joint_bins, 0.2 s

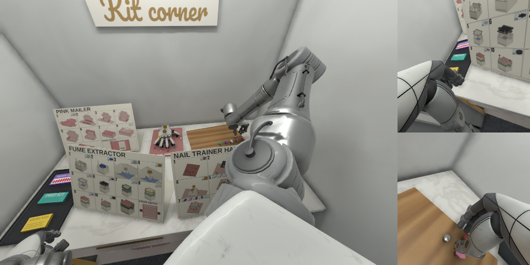R joints 60 105 -116 107 60 -61 152, 300 -766 64, 0 0 -100, -49 -87 0, 23, tips 15 31 134, 26 70 135, 7 70 135, -11 44 72. L joints 13 9 -33 138 -9 -114 34, 468 134 133, 0 0 -100, -100 0 0, 104, tips 9 10 133, 25 -112 135, 6 -113 135, -11 -113 131. Torso joints 793. Base. Head -53 41. Camera 104 -70 660, 45 -60 -66, -80 -61 0

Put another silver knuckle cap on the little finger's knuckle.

136 119 114 119 130 134 130 56 128 128 128 128 128 128 128 128 128 128 128 128 128 128 128 128 128 128 128 255 128 128 128 128 128 128 128 128 128 128 128 128 128 128 128 128 128 128
